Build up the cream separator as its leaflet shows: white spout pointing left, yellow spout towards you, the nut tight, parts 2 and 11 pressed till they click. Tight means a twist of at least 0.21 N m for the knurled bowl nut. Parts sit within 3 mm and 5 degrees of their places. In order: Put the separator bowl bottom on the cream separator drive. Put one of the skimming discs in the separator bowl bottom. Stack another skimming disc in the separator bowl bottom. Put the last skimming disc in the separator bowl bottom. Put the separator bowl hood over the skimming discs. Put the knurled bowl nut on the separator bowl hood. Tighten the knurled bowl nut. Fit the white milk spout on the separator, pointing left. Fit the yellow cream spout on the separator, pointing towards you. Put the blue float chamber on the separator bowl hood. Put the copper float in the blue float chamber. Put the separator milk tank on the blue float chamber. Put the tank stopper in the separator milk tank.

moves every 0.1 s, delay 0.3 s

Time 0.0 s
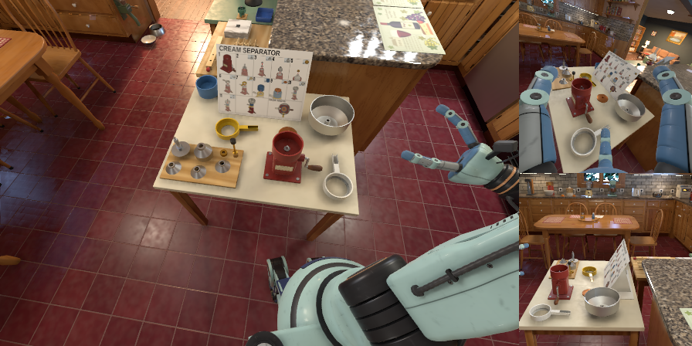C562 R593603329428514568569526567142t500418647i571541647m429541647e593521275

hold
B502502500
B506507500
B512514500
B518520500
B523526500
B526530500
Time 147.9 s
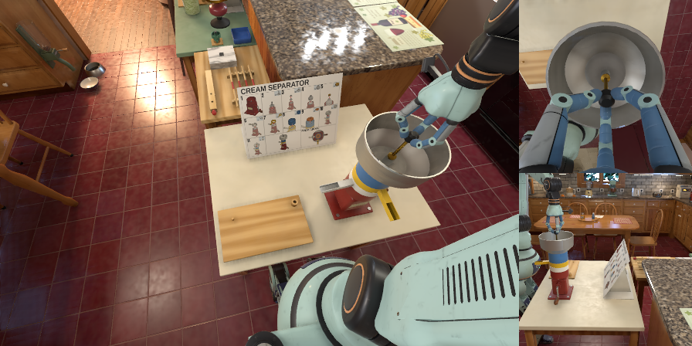C562 R583595327501600500592499461016t500485645i515509646m486509646e546504254

R500506500
R500508500
R500511500
R500513500t500529480i463478467m537478466
R500514500
R500513500
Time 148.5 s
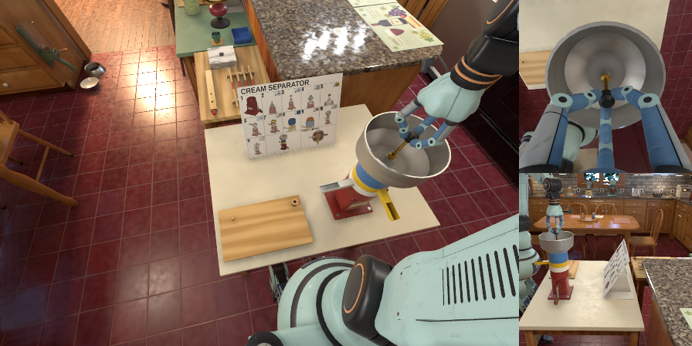C562 R583596327501600500592499461016t500486645i515509645m486509645e546504255

R500511500
R501507500
R501503500
R500501500
R500499500
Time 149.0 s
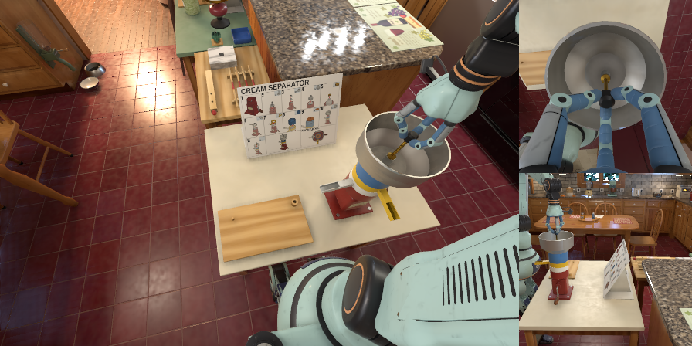C562 R583596327502600500592499461016t500486644i515509645m486508645e546504255

R500498500
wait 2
R500500500t500516492i479488487m522488487
R500501500t500500499i499500500m501500500
Rt500498500i502501500m499501500
R500499500t500496500i503502500m497502500
R500494500t500490501i508504500m492505500
R500487500t500489501i509505500m490506500
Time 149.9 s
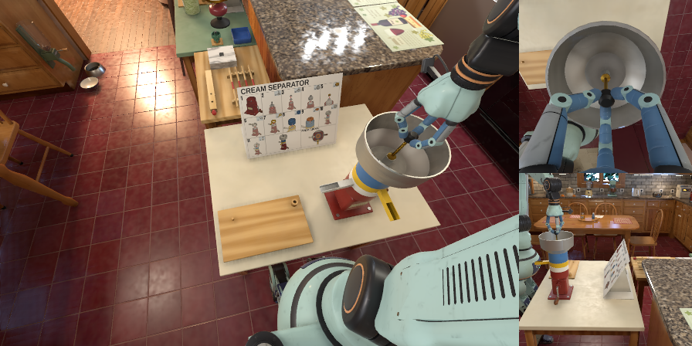C562 R583596327501600500592499461018t500484645i516509646m485509646e546504254

R500476500t500492501i506504501m493504501
R500467500
R500464500m499500500
R500464500
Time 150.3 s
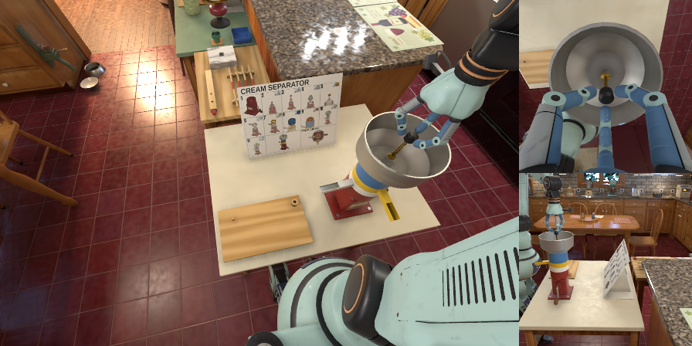C562 R583593327501600500592499461035t500475646i523513646m478513646e545504253

R500464500
R500466500
R500480500
hold
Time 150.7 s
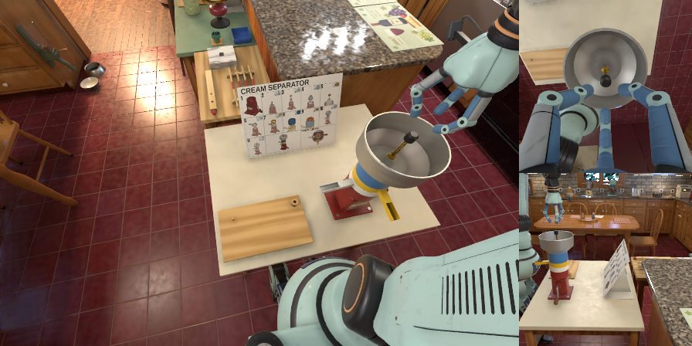C562 R583577327501600500592499462042t500471646i526515647m475514646e544504250

R501500501
hold
hold
hold
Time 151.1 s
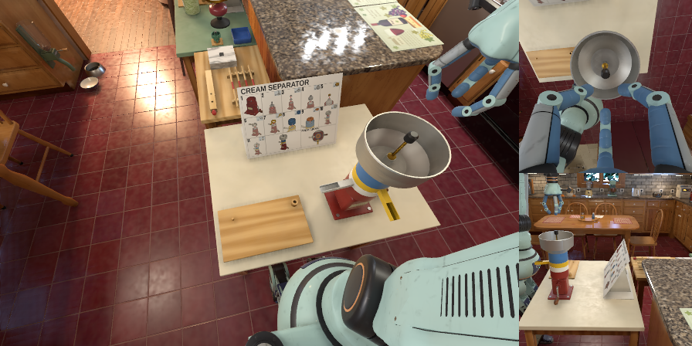C562 R583568327501600500592499462042t500471646i526515647m475514646e543504250

hold
hold
hold
hold
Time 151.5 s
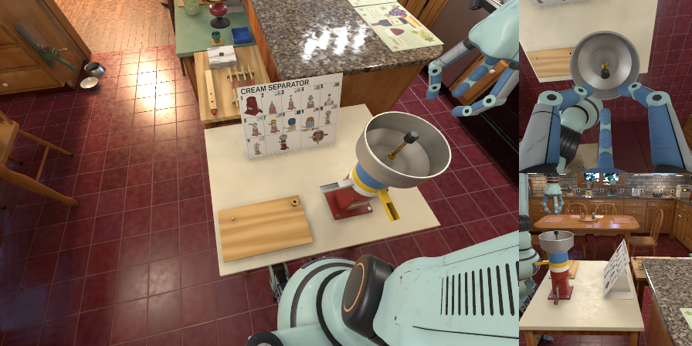C562 R583568327501600500592499462042t500471646i526515647m475514646e544504250

hold
hold
hold
hold
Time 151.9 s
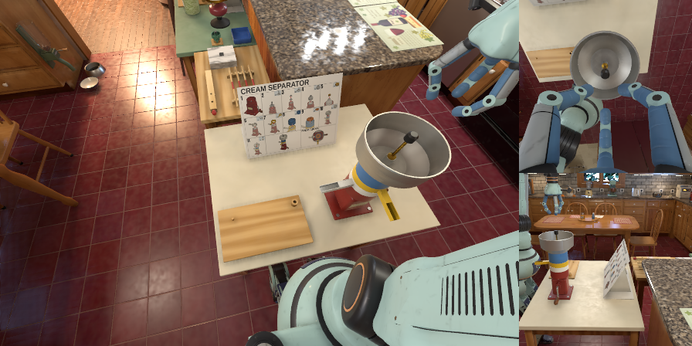C562 R583568327501600500592499462042t500471646i526515647m475514646e544504250

done
